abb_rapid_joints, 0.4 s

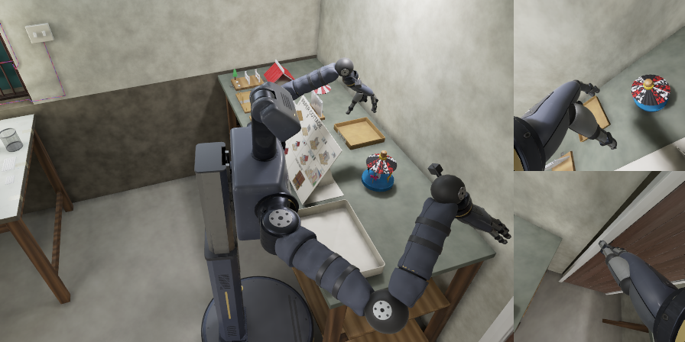R joints 89 54 -54 104 -110 98 -138, 554 -277 405, 0 0 -100, 100 0 0, 28, tips 56 104 74, 27 141 101, 4 153 102, -18 145 98, -40 120 89. L joints 33 73 -6 99 71 -87 21, 504 485 294, -6 -9 -99, -99 -15 7, 96, tips 15 12 123, 23 -106 124, 6 -106 125, -10 -40 66, -22 -39 60. Torso joints 717. Base. Camera -22 -912 1273, 4 74 -68, 100 -8 -3
T_ROB_R: MoveAbsJ [89.0,54.0,-54.4,103.9,-110.0,98.0,-138.4], vmax, fine, tool0;
T_ROB_R: g_MoveTo 28.0;
T_ROB_R: Set_thumb [55.8,103.9,74.1];
T_ROB_R: Set_index [26.6,140.7,100.6];
T_ROB_R: Set_middle [4.5,153.0,102.2];
T_ROB_R: Set_ring [-17.8,144.8,97.6];
T_ROB_R: Set_little [-39.7,120.2,88.6];
T_ROB_L: MoveAbsJ [33.0,72.7,-5.7,99.3,70.8,-87.5,20.8], vmax, fine, tool0;
T_ROB_L: g_MoveTo 96.0;
T_ROB_L: Set_thumb [15.1,12.3,123.0];
T_ROB_L: Set_index [23.2,-105.5,124.3];
T_ROB_L: Set_middle [5.9,-106.2,125.3];
T_ROB_L: Set_ring [-10.0,-40.0,66.1];
T_ROB_L: Set_little [-21.6,-38.9,59.5];
Set_torso [716.8];
Set_base [0.0,0.0,0.0];

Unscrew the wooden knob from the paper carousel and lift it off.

T_ROB_R: MoveAbsJ [89.0,54.0,-54.3,103.8,-110.0,98.0,-138.4], vmax, fine, tool0;
T_ROB_R: g_MoveTo 28.2;
T_ROB_R: Set_thumb [56.0,104.0,74.2];
T_ROB_R: Set_index [26.3,143.3,97.0];
T_ROB_R: Set_middle [4.5,153.2,102.0];
T_ROB_R: Set_ring [-17.9,144.8,97.6];
T_ROB_R: Set_little [-39.7,122.1,85.5];
T_ROB_L: MoveAbsJ [47.6,69.9,-27.8,101.6,65.5,-83.5,32.6], vmax, fine, tool0;
T_ROB_L: Set_thumb [15.0,12.0,123.1];
T_ROB_L: Set_index [23.1,-105.6,124.3];
T_ROB_L: Set_ring [-10.0,-39.9,66.5];
T_ROB_L: Set_little [-20.7,-39.2,59.2];
